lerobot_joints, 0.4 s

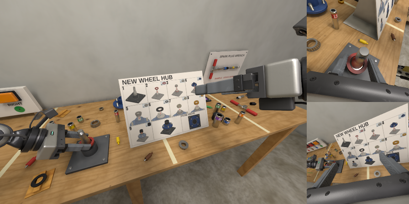R joints 71 58 -32 140 -97 73 50, 375 -105 1163, 61 63 -48, 60 -76 -25, 110. L joints 76 110 -94 132 -67 33 -42, 340 310 933, 52 -52 -67, -71 -70 -1, 51. Torso joints 380. Base. Camera 128 13 1274, 83 12 -54, 14 -99 0
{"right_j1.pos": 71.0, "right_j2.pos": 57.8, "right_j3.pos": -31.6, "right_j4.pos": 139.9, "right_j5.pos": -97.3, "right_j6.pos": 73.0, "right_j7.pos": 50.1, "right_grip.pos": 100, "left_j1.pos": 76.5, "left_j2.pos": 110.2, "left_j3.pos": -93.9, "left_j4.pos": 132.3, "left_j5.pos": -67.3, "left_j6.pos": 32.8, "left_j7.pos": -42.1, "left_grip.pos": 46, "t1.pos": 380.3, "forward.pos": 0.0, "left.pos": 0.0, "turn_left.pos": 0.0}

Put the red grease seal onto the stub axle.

{"right_j1.pos": 71.0, "right_j2.pos": 57.6, "right_j3.pos": -31.8, "right_j4.pos": 139.7, "right_j5.pos": -97.4, "right_j6.pos": 73.0, "right_j7.pos": 50.0, "right_grip.pos": 100, "left_j1.pos": 75.0, "left_j2.pos": 108.3, "left_j3.pos": -96.5, "left_j4.pos": 131.1, "left_j5.pos": -68.3, "left_j6.pos": 29.5, "left_j7.pos": -43.4, "left_grip.pos": 37, "t1.pos": 380.2, "forward.pos": 0.0, "left.pos": 0.0, "turn_left.pos": 0.0}
